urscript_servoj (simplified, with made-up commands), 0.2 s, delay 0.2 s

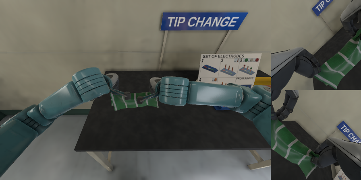R joints 83 31 -77 128 32 -101 84, 486 -84 196, 23 0 -97, 97 0 23, 0, tips 16 40 123, 21 53 125, 4 54 124. L joints 66 25 -55 129 22 -111 64, 486 91 217, 24 0 -97, -97 0 -24, 0, tips 15 -41 123, 21 -55 125, 4 -55 124. Torso joints 295. Base. Head 0 43. Camera 156 0 535, 73 0 -68, 0 -100 0
right: servoj([1.4504, 0.5471, -1.3511, 2.2376, 0.5525, -1.7653, 1.4693])
right: rq_move(255)
right: set_thumb([0.016, 0.040, 0.123])
right: set_index([0.021, 0.053, 0.125])
right: set_middle([0.004, 0.054, 0.124])
left: servoj([1.1513, 0.4294, -0.9635, 2.2541, 0.3768, -1.9452, 1.1250])
left: rq_move(255)
left: set_thumb([0.015, -0.041, 0.123])
left: set_index([0.021, -0.055, 0.125])
left: set_middle([0.004, -0.055, 0.124])
set_torso([0.295])
set_base([0.000, 0.000, 0.0000])
set_head([-0.0015, 0.7505])

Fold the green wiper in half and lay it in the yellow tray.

right: servoj([1.4510, 0.5516, -1.3449, 2.2696, 0.5550, -1.7880, 1.4808])
right: set_thumb([0.017, 0.049, 0.120])
right: set_index([0.021, 0.047, 0.122])
right: set_middle([0.004, 0.053, 0.123])
left: servoj([1.1569, 0.4184, -0.9620, 2.2779, 0.3804, -1.9805, 1.1347])
left: rq_move(254)
left: set_thumb([0.016, -0.048, 0.120])
left: set_index([0.020, -0.049, 0.123])
left: set_middle([0.005, -0.053, 0.123])
